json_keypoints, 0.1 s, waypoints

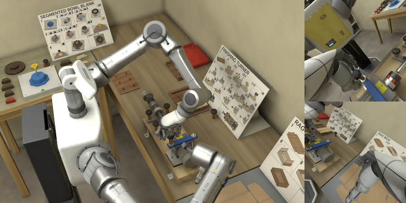R 477 -266 248, -22 12 -97, 89 43 -15, 104, tips 9 -10 133, 25 112 135, 6 113 135, -11 113 131. L 407 1 213, 0 -1 -100, 99 -12 0, 41, tips 14 -22 134, 26 -79 135, 7 -79 135, -11 -44 71. Base. Camera 127 -1173 1492, 14 73 -66, 96 -26 -9
{"right": {"points": [503.9, -279.7, 363.9, 422.6, -292.5, 256.9, 532.4, -238.8, 238.5], "thumb": [8.8, -10.0, 133.1], "index": [24.9, 112.3, 134.9], "middle": [6.5, 112.7, 135.3], "ring": [-11.4, 113.1, 131.3]}, "left": {"points": [407.3, 2.1, 333.1, 437.1, -3.2, 213.1, 377.1, 4.2, 213.1], "thumb": [14.0, -22.3, 133.7], "index": [25.7, -78.5, 135.0], "middle": [6.7, -79.5, 135.1], "ring": [-10.7, -43.8, 71.4]}, "base": [0.0, 0.0, 0.000]}

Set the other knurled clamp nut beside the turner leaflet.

{"right": {"points": [503.6, -279.5, 363.9, 422.3, -292.2, 257.0, 532.2, -238.5, 238.5], "thumb": [8.8, -9.9, 133.1], "index": [24.9, 112.2, 134.9], "middle": [6.5, 112.7, 135.4], "ring": [-11.4, 113.0, 131.4]}, "left": {"points": [406.0, -1.5, 333.7, 434.1, -13.2, 213.7, 377.7, 10.4, 213.7], "thumb": [13.8, -21.5, 133.5], "middle": [6.6, -80.1, 135.1], "ring": [-10.7, -43.9, 71.5]}, "base": [1.0, -0.5, 0.001]}
